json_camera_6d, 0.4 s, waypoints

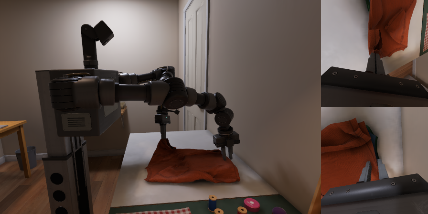R 328 245 869, 17 95 25, 98 -18 3, 20. L 17 165 989, 4 99 -16, -44 -13 -89, 2. Base. Camera 468, -2 -98 -18
{"right": {"position": [0.328, 0.245, 0.869], "rotation": [-0.075, -0.241, 0.968, 0.983, -0.179, 0.031], "gripper": 0.020}, "left": {"position": [0.017, 0.165, 0.989], "rotation": [0.895, -0.111, -0.432, -0.444, -0.127, -0.887], "gripper": 0.002}, "base": [0.000, 0.000, 0.000]}

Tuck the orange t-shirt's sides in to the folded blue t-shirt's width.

{"right": {"position": [0.337, 0.243, 0.870], "rotation": [-0.074, -0.240, 0.968, 0.983, -0.181, 0.031], "gripper": 0.032}, "left": {"position": [0.017, 0.165, 0.990], "rotation": [0.895, -0.111, -0.432, -0.444, -0.128, -0.887], "gripper": 0.000}, "base": [0.000, 0.000, 0.000]}
